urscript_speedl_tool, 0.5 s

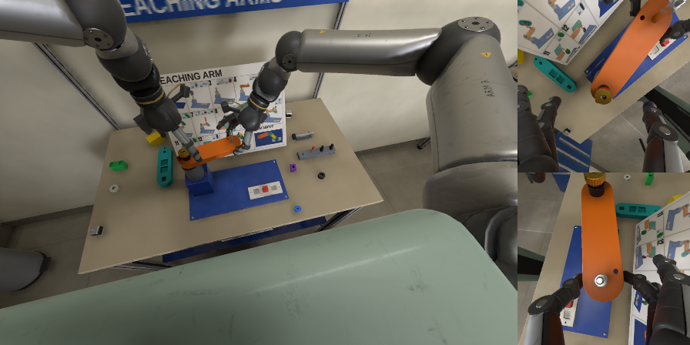R -85 470 388, -52 82 -24, -42 0 91, 51, tips 0 -36 145, 23 78 145, 0 33 147, -23 78 145. L -222 398 324, 1 100 0, 81 0 -58, 125, tips 0 70 147, 23 -103 129, 0 -72 148, -23 -101 131. Base. Camera 1487, 0 86 50, 100 0 0

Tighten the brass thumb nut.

speedl(in_tool([0.001, 0.001, -0.002, 0.00, 0.00, 0.00]), a=5) # right
rq_move(179) # right
set_thumb([0.000, -0.023, 0.004]) # right
set_index([0.000, 0.000, 0.000]) # right
set_middle([0.000, 0.033, 0.006]) # right
set_ring([0.000, 0.000, 0.000]) # right
speedl(in_tool([-0.016, -0.022, 0.000, 0.00, 0.00, -0.17]), a=5) # left
rq_move(18) # left
set_thumb([0.000, -0.016, 0.000]) # left
set_index([0.000, 0.000, 0.000]) # left
set_middle([0.000, 0.018, 0.000]) # left
set_ring([0.000, 0.000, 0.000]) # left
set_base([0.000, 0.000, 0.000])
